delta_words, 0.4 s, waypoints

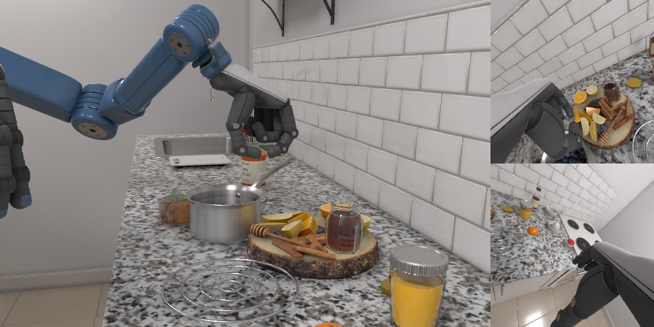R -291 116 473, 0 100 0, 83 0 -55, 136, tips 21 -15 175, 30 148 177, 6 149 178, -18 150 173, -40 147 146. L 38 175 899, 6 100 -5, -91 3 -41, 4, tips 25 -47 154, 26 -82 157, 9 -62 105, -14 -57 93, -30 -55 84. Camera 355, 0 20 98, 100 0 0

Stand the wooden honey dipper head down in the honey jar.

R right 0 tipaway 0 L right 34 down 32 near 61 tipnear 1 ccw 15 tipright 1 close 4t500496499i500503498m500500501r500500501l500499500
